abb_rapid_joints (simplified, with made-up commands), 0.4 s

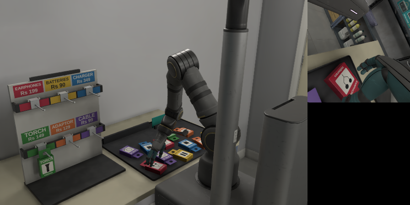R joints -14 31 -34 125 -119 -65 6, 365 8 50, 19 6 -98, -27 96 0, 65, tips 12 0 104, 18 78 105, 3 78 105. Torso joints 579. Base. Camera -415 714 682, 70 -63 -34, -67 -75 0
MoveAbsJ [-14.0,30.6,-34.3,125.1,-118.8,-65.5,6.3], v10, fine, tool0;
g_MoveTo 65.1;
Set_thumb [12.3,0.1,104.2];
Set_index [17.7,77.7,105.3];
Set_middle [2.9,77.8,105.3];
Set_torso [578.9];
Set_base [0.0,0.0,0.0];

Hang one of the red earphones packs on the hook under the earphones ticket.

MoveAbsJ [-11.8,36.8,-31.6,123.2,-114.9,-64.3,1.8], v80, fine, tool0;
g_MoveTo 65.0;
Set_thumb [12.3,0.3,104.3];
Set_index [17.7,77.9,105.3];
Set_middle [2.9,78.0,105.3];
Set_base [0.0,0.1,0.0];
